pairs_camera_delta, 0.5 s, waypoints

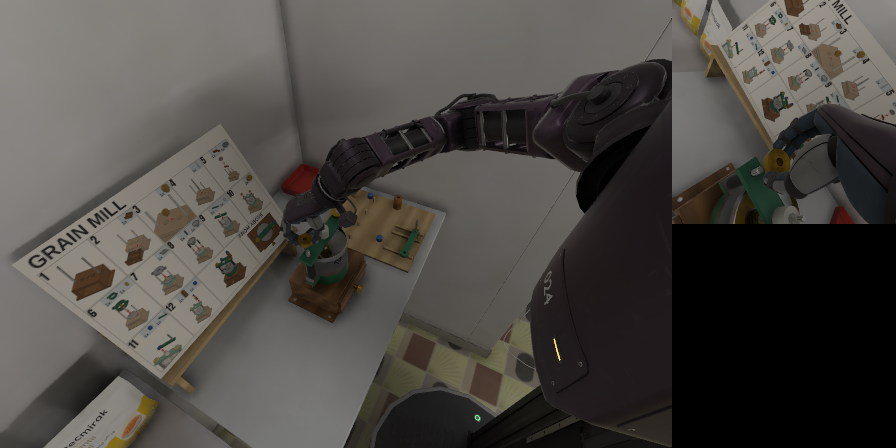R -61 29 640, 4 67 74, -100 -4 9, 23, tips 13 21 105, 20 57 105, 5 57 105, -9 36 47, -18 35 42. Base. Camera 742, -4 -67 -74

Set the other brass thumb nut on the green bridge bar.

position x=+1 y=+4 z=+4 rotation rx=-0.1 ry=-0.1 rz=+0.1 grip=-15 thumb thumb_x=+0 thumb_y=+8 thumb_z=-2 index index_x=-1 index_y=-3 index_z=-1 middle middle_x=+0 middle_y=-4 middle_z=-2 ring ring_x=-1 ring_y=+1 ring_z=+0 little little_x=+1 little_y=-1 little_z=+1 | base forward=+0 left=+0 turn_left=+0.0
